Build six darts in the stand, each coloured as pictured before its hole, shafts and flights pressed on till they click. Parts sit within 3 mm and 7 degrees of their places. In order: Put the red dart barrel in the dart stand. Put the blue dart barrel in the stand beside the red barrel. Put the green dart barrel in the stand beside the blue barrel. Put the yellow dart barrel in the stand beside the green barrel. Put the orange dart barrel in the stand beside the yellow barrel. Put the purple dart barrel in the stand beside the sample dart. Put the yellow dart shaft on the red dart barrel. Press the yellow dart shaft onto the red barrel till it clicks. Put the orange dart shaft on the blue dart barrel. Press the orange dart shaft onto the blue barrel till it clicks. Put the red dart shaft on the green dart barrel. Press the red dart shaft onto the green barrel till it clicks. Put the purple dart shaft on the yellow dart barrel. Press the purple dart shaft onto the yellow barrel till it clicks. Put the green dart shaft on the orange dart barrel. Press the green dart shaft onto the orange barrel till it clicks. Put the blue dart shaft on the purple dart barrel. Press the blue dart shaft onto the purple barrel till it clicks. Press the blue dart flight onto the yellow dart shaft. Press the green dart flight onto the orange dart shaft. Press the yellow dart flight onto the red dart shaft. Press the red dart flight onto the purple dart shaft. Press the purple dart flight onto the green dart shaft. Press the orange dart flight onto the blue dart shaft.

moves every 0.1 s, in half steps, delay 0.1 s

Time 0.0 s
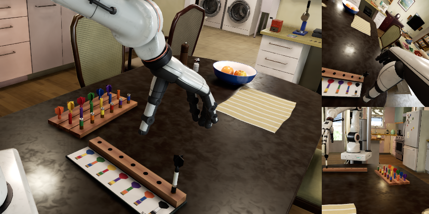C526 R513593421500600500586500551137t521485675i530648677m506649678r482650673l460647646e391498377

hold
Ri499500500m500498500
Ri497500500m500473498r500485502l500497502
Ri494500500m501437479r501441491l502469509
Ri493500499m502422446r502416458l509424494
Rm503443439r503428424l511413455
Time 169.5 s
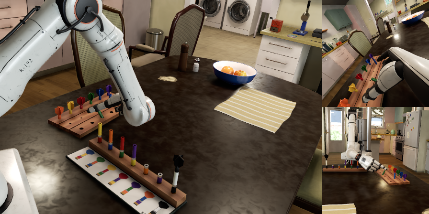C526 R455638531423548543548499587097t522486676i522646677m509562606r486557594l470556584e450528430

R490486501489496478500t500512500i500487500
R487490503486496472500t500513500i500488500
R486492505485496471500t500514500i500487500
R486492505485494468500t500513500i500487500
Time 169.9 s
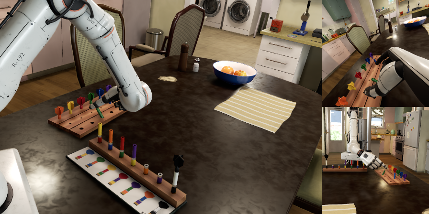C526 R453636531431562536546499589067t522505677i522624678m509562606r486557594l470556584e443521427

R486492505484494466500t500511500i500488500
R484494503484496466500t500510500i500488500
R484494503484496466500t500510500i500488500
R484494503485494468500t500509500i500495500
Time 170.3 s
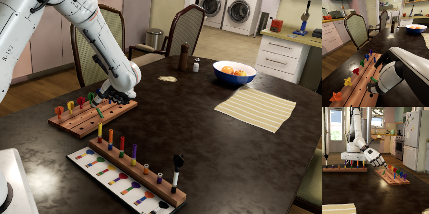C526 R451637532449583524542500591041t522522677i522606678m509562606r486557594l470556584e432513423

R483494505487494467500t500510500i500496500
R483494505485494465500t500499500i500498500
R484496503487496467500t500503499i500492499m500500497r500500498l500500498
R487496503490496474500t499503500i499498500m499500500r500500499l500500501
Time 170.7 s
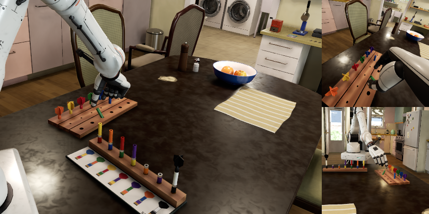C526 R449637533471595512538500592031t522529677i522601678m509562606r486557594l470556584e424510422

R489498502491496481500t500504500i500499500l501500500
R492498499493498483500t500507499i500496499m500500498r500501498l501500498
R492498499493498483500t500501500i499500500m500500501r500500501l501500500
R492498499494498484500t500503500i499497500m501500500r500500501
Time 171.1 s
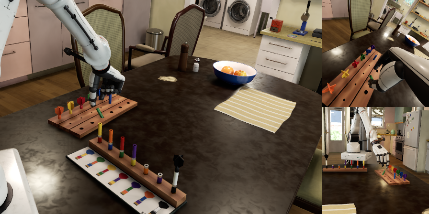C526 R447637533484599506536500593026t521533676i522598678m508562605r486557593l470556584e421509422

R493498501495498486500t500499501i499503501m500500502l500500502
R494500500495498488500
R493500498495498488500i500502500
R493498498494498487500
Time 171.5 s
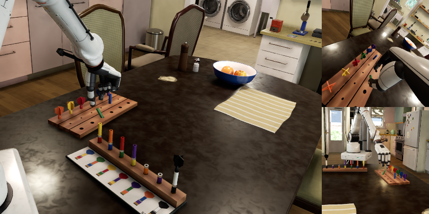C526 R446637534495600502535500594025t521534677i521598678m509562605r486557593l470556585e418509422

R492498499494498484500
R494498502495498483500
R493500501494498484500
R493498501493498483500
